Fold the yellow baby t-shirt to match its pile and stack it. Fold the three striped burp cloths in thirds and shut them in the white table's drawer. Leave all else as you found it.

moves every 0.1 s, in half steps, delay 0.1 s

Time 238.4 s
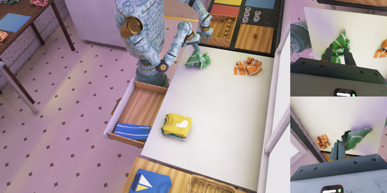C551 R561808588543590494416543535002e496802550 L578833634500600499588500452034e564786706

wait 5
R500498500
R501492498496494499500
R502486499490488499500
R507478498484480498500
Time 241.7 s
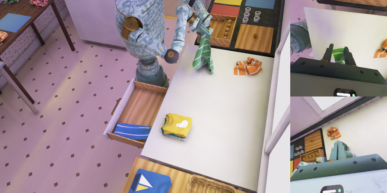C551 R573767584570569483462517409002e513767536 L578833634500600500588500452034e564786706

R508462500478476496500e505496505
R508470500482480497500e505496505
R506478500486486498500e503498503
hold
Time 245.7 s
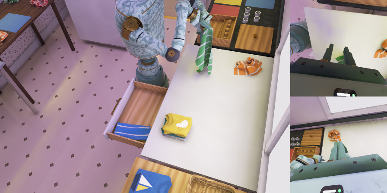C551 R576758584575564486482500402002e514766537 L578833634500600499588500452034e564786706

hold
hold
hold
hold
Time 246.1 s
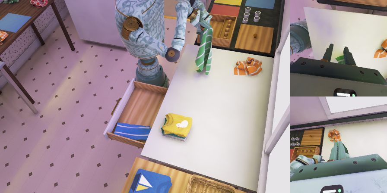C551 R576758584575564486482500402002e514766537 L578833634500600499588500452034e564786706

hold
R496498501500494500500 L497488495495502505500
R491496502500488500500e495522503 L497476489487504509500
R486494504501482498500e492534506 L497464482482508514500
R484494506501478498500e489540509 L496456478479510517500
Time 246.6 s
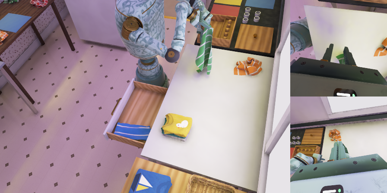C551 R575758584576564489486500401002e514768538 L578830633497600495587500451034e564785706

R484492506499476498500e489540511 L494452476476510520500
R482492505501476498500e489540516 L494452476476508520500
R482494505501478498500e491538516 L494450478476510520500
R482494505501478498500e493534517 L496450478474510520500
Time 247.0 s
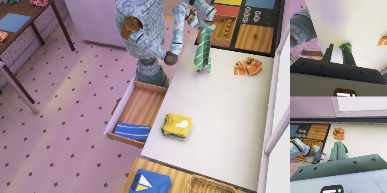C551 R571756586578563504505501400002e511778541 L577820627481595477583504444034e565783707

R482492505501476498500e493532517 L494450478474510520500
R482492505501476498500e493528519 L494450478476510520500
R482492505501476498500e495526519 L494448476476510518500
R480492505501476498500e497522520 L494450478476508520500
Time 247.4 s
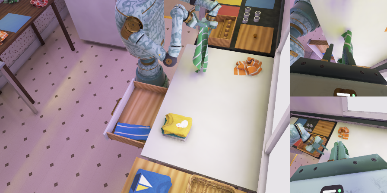C551 R567755587577562518522501402002e509784545 L576809623465586463578504437034e566782706

R480492505501476498500e498518516 L495450480476508520500
R482492505501476498500e499516518 L495448480476510520500
R482494505501476498500e500516521 L496448478476510520500
R480492505501476498500e502514521 L496448478476510520500
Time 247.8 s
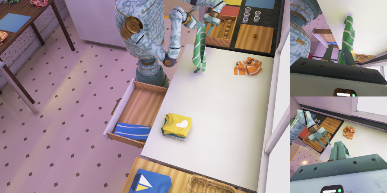C551 R563753587573560531539501408002e509788549 L575798618450572451573504431034e567782703

R480492505499476498500e503510519 L495448480474508518500
R480492505499478498500e501506517 L495450482476508518500
R484494506501482498500e501504513 L496460486481508516500
R489496503502488499500e502504509 L497470489487506511500
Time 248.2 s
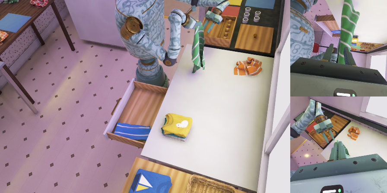C551 R559752588568559543553500416002e509789553 L574788614438555444568501426034e567782700

R494498500500494500500 L498484493492502506500
hold
hold
hold
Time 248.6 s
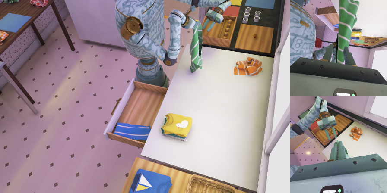C551 R558751588567559546557500418002e510789552 L574785612435550442567500425034e568782699

hold
hold
hold
hold
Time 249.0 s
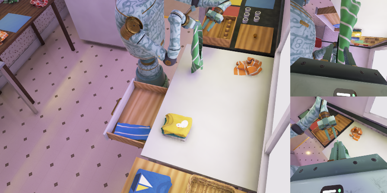C551 R558751589567559546557500418002e510789553 L574785613435550442567500425034e568782699

hold
hold
hold
hold
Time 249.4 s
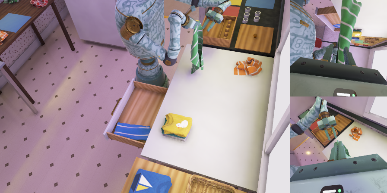C551 R558751589567559546557500418002e510789552 L574785613435550442567500425034e568782699

hold
hold
hold
hold
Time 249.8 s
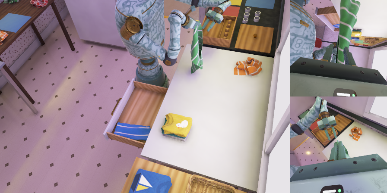C551 R558751589567559546557500418002e510789552 L574785613435550442567500425034e568782699

hold
hold
hold
hold
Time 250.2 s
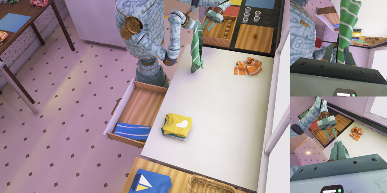C551 R558751589567559546557500418002e510789552 L574785613435550442567500425034e568782699

hold
hold
hold
hold
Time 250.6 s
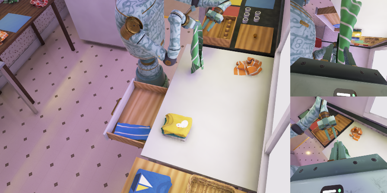C551 R558751589567559546557500418002e510789552 L574785613435550442567500425034e568782699

hold
hold
hold
hold
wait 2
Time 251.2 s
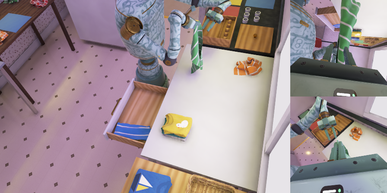C551 R558751589567559546557500418002e510789552 L574785613435550442567500425034e568782699

hold
hold
hold
hold
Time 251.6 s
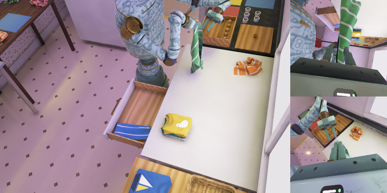C551 R558751589567559546557500418002e510789552 L574785613435550442567500425034e568782699

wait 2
L487512503500500500512
L472528505500498500500
L459544505
L453550504499496502500
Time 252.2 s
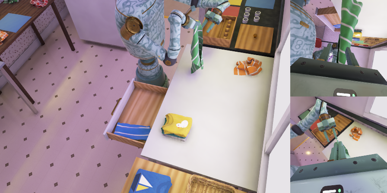C551 R558751588567559546557500418002e510789552 L571788613436550442567500426046e566785700

L451550499498496501500
L452548495498496501500
L455544491
L458542486499498502500
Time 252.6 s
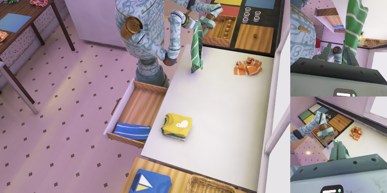C551 R558751589567559546557500418002e510789552 L561798613437548439569500428046e558794705

L458538480499498502500
L459536474
L463530469e473530476
L466526466
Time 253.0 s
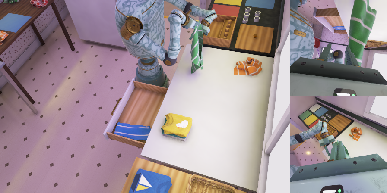C551 R558751589567559546557500418002e510789552 L552807609437547438570500429046e553801704

L472520467
L479514471
L491506475
L501502475
